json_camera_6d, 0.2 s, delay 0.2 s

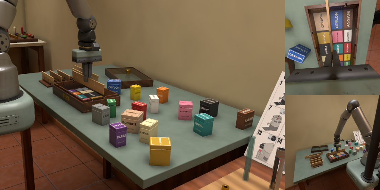R -227 -67 1229, -4 95 30, -79 15 -59, 4. Base. Camera 411, 4 -95 -31
{"arm": {"position": [-0.227, -0.067, 1.229], "rotation": [0.612, 0.267, -0.745, -0.790, 0.154, -0.594], "gripper": 0.004}, "base": [0.000, 0.000, 0.000]}

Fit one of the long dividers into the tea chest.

{"arm": {"position": [-0.226, -0.060, 1.231], "rotation": [0.602, 0.324, -0.730, -0.795, 0.155, -0.586], "gripper": 0.000}, "base": [0.000, 0.000, 0.000]}
